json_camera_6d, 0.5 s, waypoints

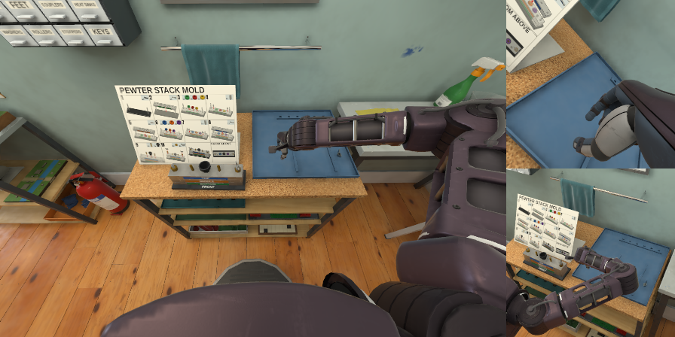R 99 -56 596, 0 57 82, -15 -81 56, 15, tips 13 20 104, 13 59 105, 5 37 63, -8 34 56, -18 32 50. Base. Camera 581, 0 -57 -82
{"arm": {"position": [0.099, -0.056, 0.596], "rotation": [-0.989, 0.124, -0.084, -0.150, -0.812, 0.564], "gripper": 0.015, "thumb": [0.013, 0.020, 0.104], "index": [0.013, 0.059, 0.105], "middle": [0.005, 0.037, 0.063], "ring": [-0.008, 0.034, 0.056], "little": [-0.018, 0.032, 0.050]}, "base": [0.000, 0.000, 0.000]}

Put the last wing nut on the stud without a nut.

{"arm": {"position": [0.229, -0.068, 0.638], "rotation": [-0.910, -0.334, 0.245, 0.414, -0.745, 0.524], "gripper": 0.015, "thumb": [0.013, 0.020, 0.104], "index": [0.013, 0.059, 0.105], "middle": [0.005, 0.037, 0.063], "ring": [-0.008, 0.034, 0.056], "little": [-0.017, 0.033, 0.050]}, "base": [0.000, 0.000, 0.000]}
